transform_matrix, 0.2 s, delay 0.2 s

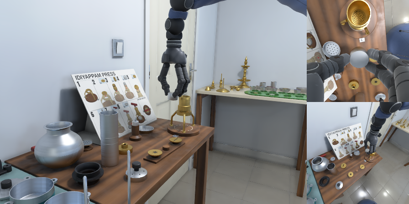R 668 -252 196, 0 1 -100, -98 18 0, 32, tips 0 -27 176, 15 28 178, -15 27 178. Base. Camera 183 575 355, 56 -80 -21, -82 -58 1
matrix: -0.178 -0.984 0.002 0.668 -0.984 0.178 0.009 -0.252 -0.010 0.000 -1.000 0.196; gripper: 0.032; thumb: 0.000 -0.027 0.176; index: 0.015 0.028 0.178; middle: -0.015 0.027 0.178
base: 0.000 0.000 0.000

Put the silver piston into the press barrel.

matrix: 0.165 -0.986 -0.004 0.657 -0.986 -0.165 0.001 -0.332 -0.002 0.003 -1.000 0.219; gripper: 0.017; thumb: 0.000 -0.013 0.172; index: 0.015 0.016 0.174; middle: -0.015 0.016 0.175
